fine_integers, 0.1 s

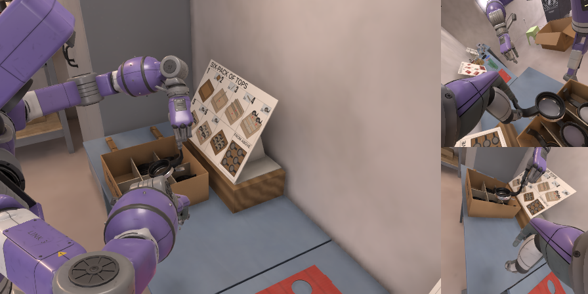R 384 -158 189, 0 0 -100, 70 72 0, 23, tips 15 21 125, 15 73 126, 6 44 74, -10 40 66. L 522 105 255, 1 0 -100, 25 97 0, 8, tips 15 -29 124, 16 -60 125, 7 -45 64, -11 -42 56. Base. Camera 163 -808 859, 41 74 -54, 88 -48 0
38381,-15805,18864,11833,29077,-1,2265,1480,2058,12452,1543,7296,12569,637,4350,7416,-999,4039,6581,52187,10460,25494,3962,31024,1,795,1508,-2924,12416,1558,-5971,12528,694,-4467,6360,-1067,-4242,5621,0,0,0

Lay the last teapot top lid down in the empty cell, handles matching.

38366,-15794,18890,11828,29070,-13,2268,1468,2071,12452,1584,7260,12565,635,4359,7436,-1003,4061,6573,48301,14673,25377,9426,29960,-9,0,1650,-4577,11952,1867,-4338,11923,691,-4466,6345,-1072,-4248,5618,7,14,0
